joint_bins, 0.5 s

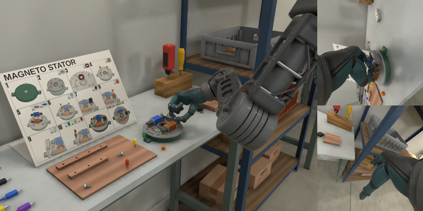R joints 77 31 -103 131 33 -91 103, 384 -29 169, 0 0 -100, 100 1 0, 96, tips 15 -12 123, 21 106 124, 4 106 125, -13 107 122. L joints -13 38 -14 113 -28 -91 32, 383 478 55, -28 70 -66, -92 -39 -3, 1, tips 17 -34 106, 19 -57 108, 7 -43 71, -10 -40 63. Torso joints 468. Base. Camera -501 780 529, 88 -25 -41, -27 -96 1

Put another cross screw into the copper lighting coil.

128 128 128 128 128 128 128 255 128 128 128 128 128 128 128 128 128 128 128 128 144 123 104 109 97 112 118 1 128 128 128 128 128 128 128 128 128 128 128 128 128 128 128 128
